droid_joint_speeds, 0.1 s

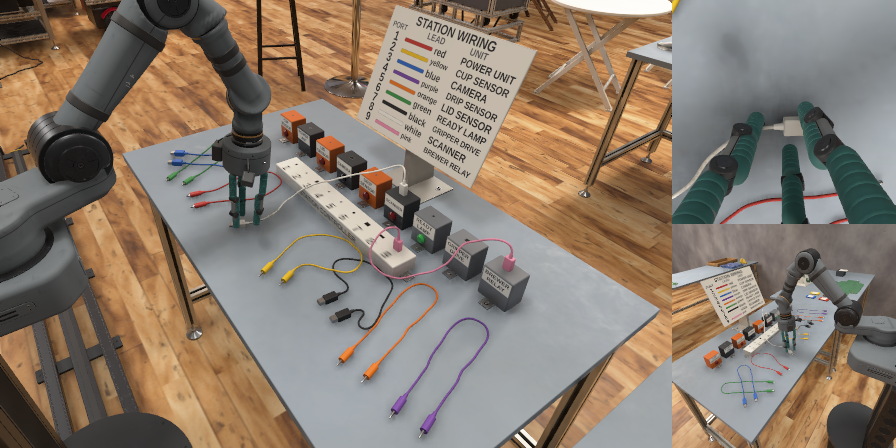R joints -20 17 37 119 -2 36 -120, 499 91 28, -12 6 -99, -94 -32 10, 39. Torso joints 754. Base. Camera 178 -742 694, 45 64 -62, 82 -57 0

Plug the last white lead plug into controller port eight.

[-0.03, 0.01, 0.08, 0.04, 0.02, -0.15, 0.08, 0.73, 0.000, 0.000, 0.000, 0.00]
